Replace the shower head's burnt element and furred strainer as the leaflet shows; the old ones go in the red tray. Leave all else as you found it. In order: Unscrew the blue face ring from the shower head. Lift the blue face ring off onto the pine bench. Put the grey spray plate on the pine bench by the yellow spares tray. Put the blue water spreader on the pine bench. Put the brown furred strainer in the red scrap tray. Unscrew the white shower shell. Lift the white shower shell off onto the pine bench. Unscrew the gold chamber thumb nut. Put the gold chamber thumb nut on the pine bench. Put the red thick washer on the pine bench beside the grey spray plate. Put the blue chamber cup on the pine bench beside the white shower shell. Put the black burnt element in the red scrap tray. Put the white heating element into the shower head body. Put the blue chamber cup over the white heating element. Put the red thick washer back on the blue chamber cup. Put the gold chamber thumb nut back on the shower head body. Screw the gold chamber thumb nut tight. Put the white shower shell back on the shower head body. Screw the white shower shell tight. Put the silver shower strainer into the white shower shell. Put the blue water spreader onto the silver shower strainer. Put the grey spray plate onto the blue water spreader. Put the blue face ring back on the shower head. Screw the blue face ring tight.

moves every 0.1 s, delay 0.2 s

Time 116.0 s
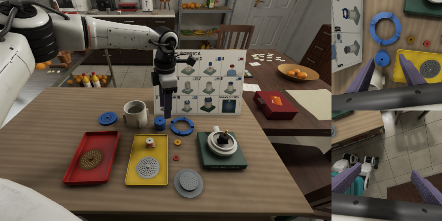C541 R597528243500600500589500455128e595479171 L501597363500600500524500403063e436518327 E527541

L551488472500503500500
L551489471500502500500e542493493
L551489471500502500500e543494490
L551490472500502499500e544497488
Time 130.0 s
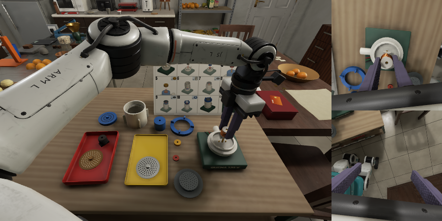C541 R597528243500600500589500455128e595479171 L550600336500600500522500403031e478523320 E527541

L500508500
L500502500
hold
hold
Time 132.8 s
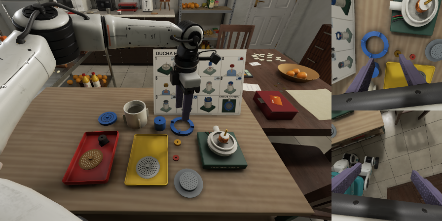C541 R597527243500600500589500455128e595479171 L512594357500600500524499403063e443520327 E527541

L468528517500499500500
L486532508
L497526502
L501512500501500501500
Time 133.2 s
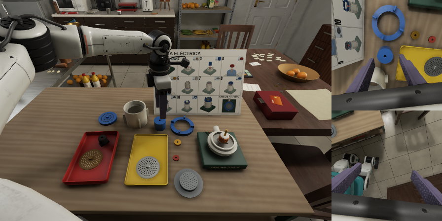C541 R597527243500600500589500455128e595479171 L494604367501600499524499403063e431524327 E527541

hold
hold
hold
L500510501
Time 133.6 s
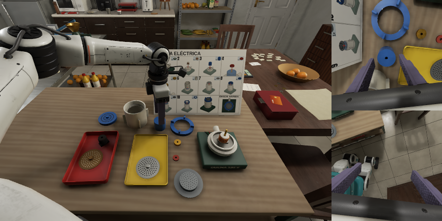C541 R597528243500600500589500455128e595479171 L493611368500600500525500403063e432527328 E527541

L499519500
L499520500
L500516500
L501509500
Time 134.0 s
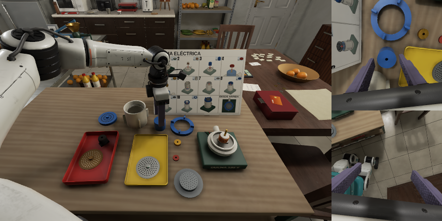C541 R597528243500600500589500455128e595479171 L493615368500600500525500403063e432529328 E527541

L500503500
hold
hold
L500500500500500500460
L500500500500500500460
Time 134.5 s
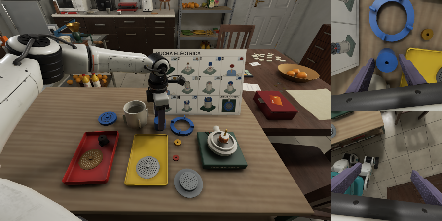C541 R597528243500600500589500455128e595479171 L493619368500600500525500403063e433531328 E527541

L500500500500500500460
hold
L500500500500500500460
L500500500500500500490
L500497500500500500490
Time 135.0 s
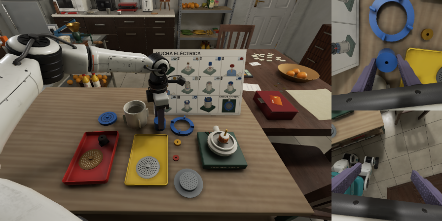C541 R597528243500600500589500455128e595479171 L493619368500600500525500403050e432531328 E527541

L501483499500500500490
L506467497
L520461489500501500500
L536463480500502500500e521481500
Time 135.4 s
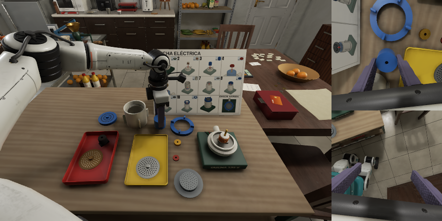C541 R597528243500600500589500455128e595479171 L493614367500600500525500403050e432530328 E527541

L545467475500502500500e531480500
L548470474499502500500
L549471473
L549472473500502500500
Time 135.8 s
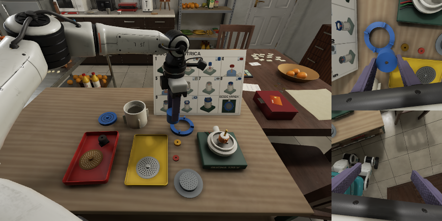C541 R597528243500600500589500455128e595479171 L509599359500600500522500403050e439522328 E527541

L550474473
L550476473500502500500
L549482472
L547490474500502499500
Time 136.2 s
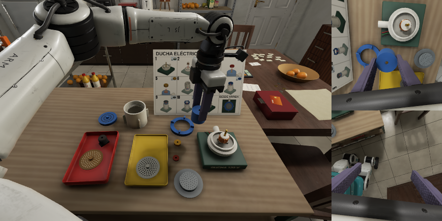C541 R597528243500600500589500455128e595479171 L531587347499600500520500402050e457516325 E527541

L537502480
L524512487
L511511494
hold
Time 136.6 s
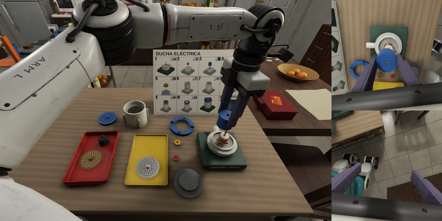C541 R597528243500600500589500455128e595479171 L549584337499600500517500402050e475516319 E527541

hold
hold
L500511500
L500522500
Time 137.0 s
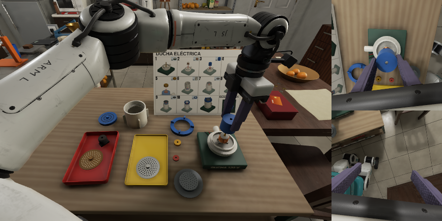C541 R597528243500600500589500455128e595479171 L550586336500600500518500402050e477517319 E527541

L500526500
L500522500
L499518500
L500513500
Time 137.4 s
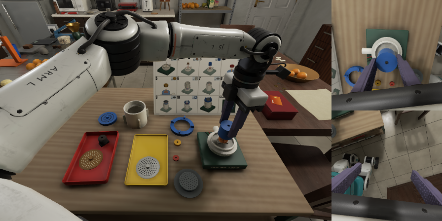C541 R597528243500600500589500455128e595479171 L551595336500600500517500402050e477521319 E527541

L500507500
L500502500
hold
hold
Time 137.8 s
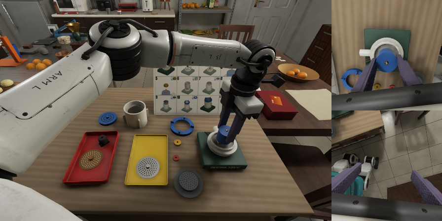C541 R597528243500600500589500455128e595479171 L550600336500600500518500402050e477524320 E527541

L500506500e501498499
L500511500e502503500
L500511500e501506501
L500509500e501503500
L500505500e501501500
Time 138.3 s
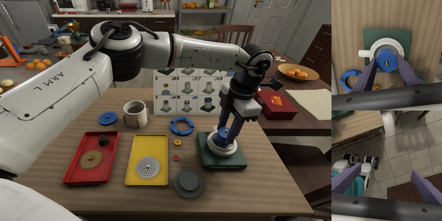C541 R597528243500600500589500455128e595479171 L550603336500600500518500402050e478524320 E527541

hold
hold
hold
L500501500500501500513
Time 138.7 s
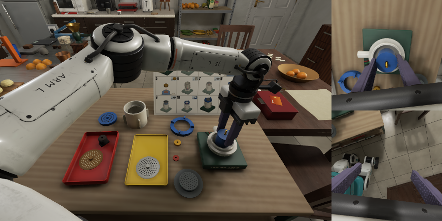C541 R597528243500600500589500455128e595479171 L550604336500600500518500402050e478525320 E527541

hold
L500501500500500500500
hold
hold
hold
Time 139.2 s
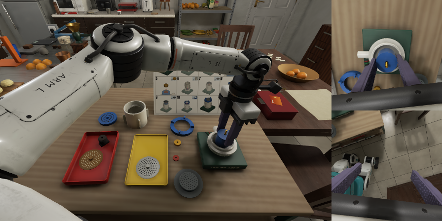C541 R597528243500600500589500455128e595479171 L550604336500600500517500401056e478525320 E527541

L500498500
L500490500
L500481500
L500476500
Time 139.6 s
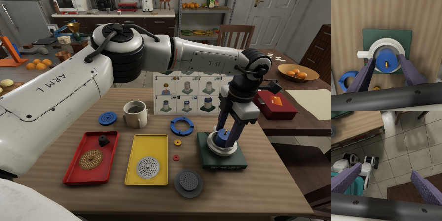C541 R597528243500600500589500455128e595479171 L550604336500600500517500401063e478525320 E527541

L498475500
L488477498500502500500
L474482496500504500500
L459493494500506500500
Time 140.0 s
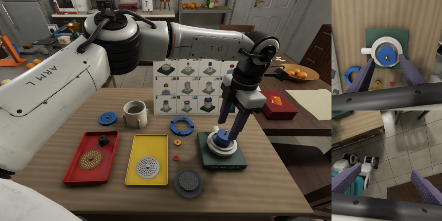C541 R597528243500600500589500455128e595479171 L549594335500600500517500401063e477520320 E527541

L449507491499507500500
L447521490499508501500
L450532491499508501500
L455539492499507501500
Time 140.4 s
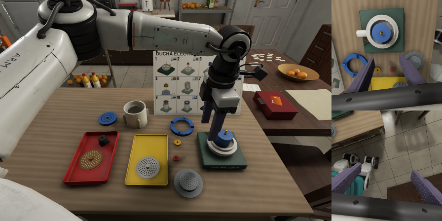C541 R597528243500600500589500455128e595479171 L531593332501600500507500400063e459516325 E527541

L460541493499507500500
L470539494500506500500e478514502
L481533496500505501500
L492518498
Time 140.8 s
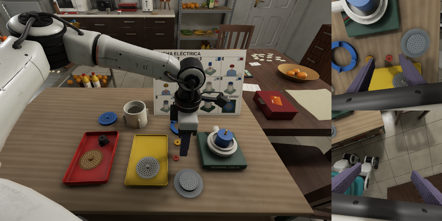C541 R597528243500600500589500455128e595479171 L512610329501600500496500400063e441522328 E527541

L498506500
L500500500
hold
L500500500500500500473
hold
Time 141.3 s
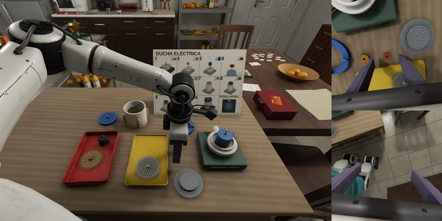C541 R597528243500600500589500455128e595479171 L509616328500600500493500400063e438525328 E527541

hold
hold
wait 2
L500501500
L500510500
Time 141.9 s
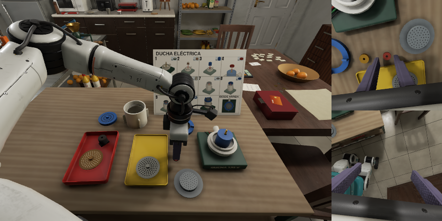C541 R597528243500600500589500455128e595479171 L509616328500600500493500400036e438525328 E527541

L500519500
L500520500
L500516500
L499509500
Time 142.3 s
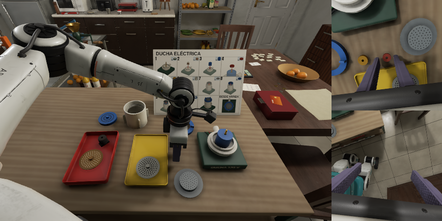C541 R597528243500600500589500455128e595479171 L509621328500600500493500400036e439527329 E527541

L499503500
hold
hold
L500500500500500500464
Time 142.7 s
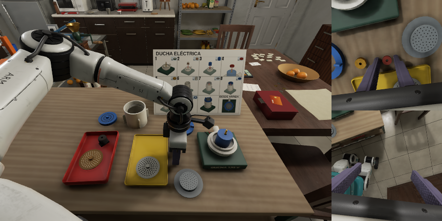C541 R597528243500600500589500455128e595479171 L509625328500600500493500400036e439529329 E527541

hold
hold
hold
hold
hold
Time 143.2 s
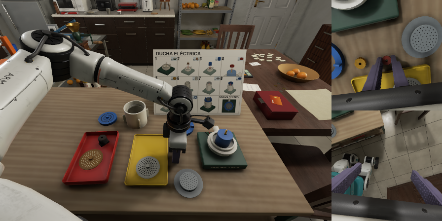C541 R597528243500600500589500455128e595479171 L509625328500600500493500400022e439529329 E527541

L500497500
L502484500500499500500
L505469501500498500500
L513458503500496500500
L522453504499494500500e515478497
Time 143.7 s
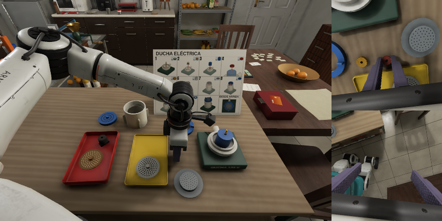C541 R597528243500600500589500455128e595479171 L509620328500600500494500400022e439528329 E527541

L532454506500494501500e527478496
L540459507500494501500e536483495
L546466508500494500500e542488493
L549471509500494499500
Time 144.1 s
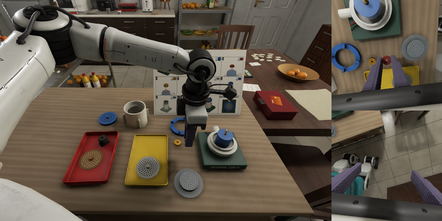C541 R597528243500600500589500455128e595479171 L521601331499600500502500400022e445519327 E527541

L549479509501494500500
L547487508501494500500
L537501506501496499500
L524512505501497499500
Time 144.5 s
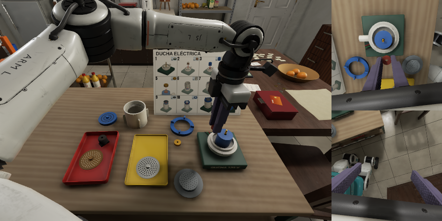C541 R597528243500600500589500455128e595479171 L542589334499600499511499401022e466516323 E527541

L510511504
hold
L500501501
hold
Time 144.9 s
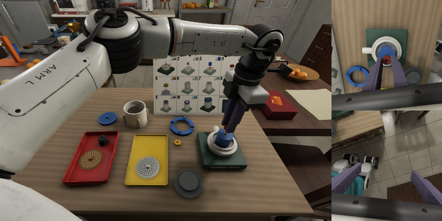C541 R597528243500600500589500455128e595479171 L550592336499600500515500401022e478519319 E527541

L500501500
L500504500
L500508500
L500509500
L500508499
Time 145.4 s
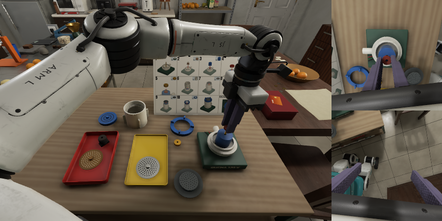C541 R597528243500600500589500455128e595479171 L550593336500600500515500401022e477520319 E527541

hold
hold
hold
L500504501
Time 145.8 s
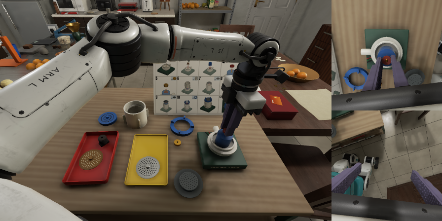C541 R597528243500600500589500455128e595479171 L550596336500600500515500401022e478521320 E527541

L500509501
L500510500
L500507500
L500504500
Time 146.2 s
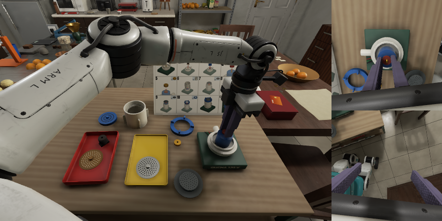C541 R597528243500600500589500455128e595479171 L550598336500600500515500401022e478522320 E527541

hold
hold
L500501500500500500516
hold
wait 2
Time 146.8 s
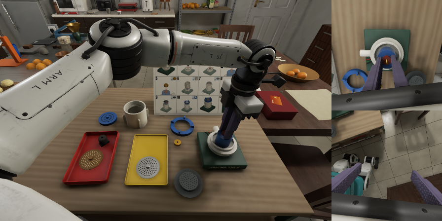C541 R597528243500600500589500455128e595479171 L550599336500600500515500401022e478523320 E527541

hold
hold
L500494500
L500483500
L494477501500497500500
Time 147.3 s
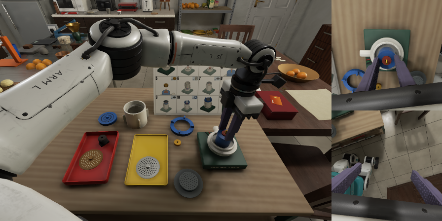C541 R597528243500600500589500455128e595479171 L550600336500600500515500401038e478523320 E527541

L483478504500493500500
L469487507500489500500
L455501510500486500500
L449517511499485500500e452498513
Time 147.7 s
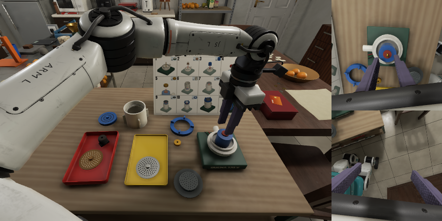C541 R597528243500600500589500455128e595479171 L547592337500600500520500402038e474519321 E527541

L452528511499484500500
L456535509499484500500
L459539508500484501500
L467538507500486501500
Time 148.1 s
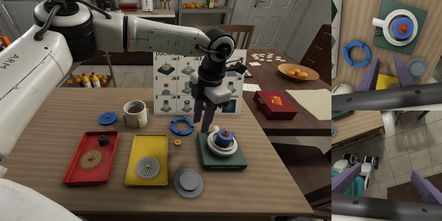C541 R597528243500600500589500455128e595479171 L527597341500600500542500409038e454517326 E527541

L477535505500488500500
L487525503500492500500
L495511501
hold
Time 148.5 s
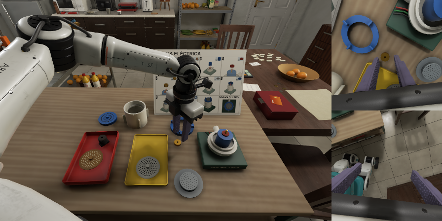C541 R597528243500600500589500455128e595479171 L512614344500600500560500420038e442524328 E527541

hold
L500509500
L500518500
L500520500
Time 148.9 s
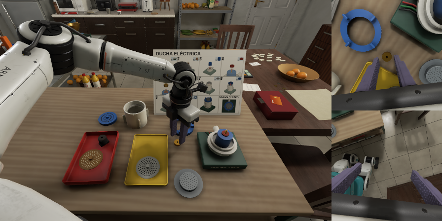C541 R597528243500600500589500455128e595479171 L511616344500600500562500422038e441525328 E527541

L501515500
L500509500
hold
L500500500
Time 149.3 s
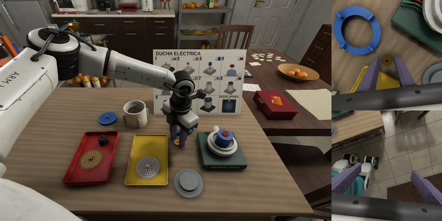C541 R597528243500600500589500455128e595479171 L511624344500600500562500422038e443529329 E527541

hold
L500500500500500500462
L500500500
hold
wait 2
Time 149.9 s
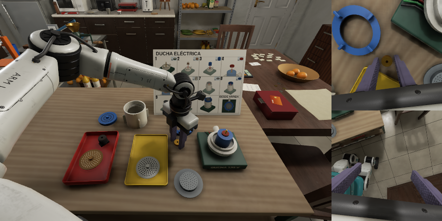C541 R597528243500600500589500455128e595479171 L511625344500600500562500422038e443529329 E527541

hold
L501497500500498500500
L504484499500490500500
L509470498500479500500
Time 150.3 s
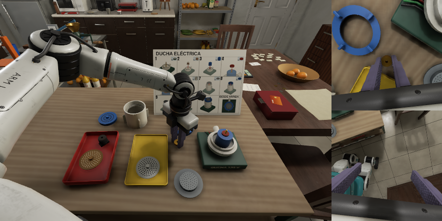C541 R597528243500600500589500455128e595479171 L511625344500600500562500422025e443529329 E527541

L518461496500466500500e512476496
L527459494500455501500
L532459493500451501500
L534461492500450500500
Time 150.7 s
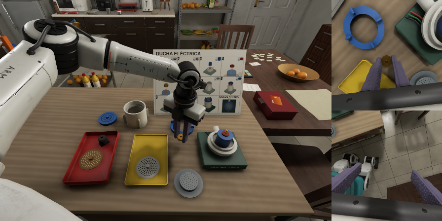C541 R597528243500600500589500455128e595479171 L515613343500600500583500445025e445523328 E527541

L536463493500450500500
L538466492500450500500
L542473491500450500500
L543483491501452500500
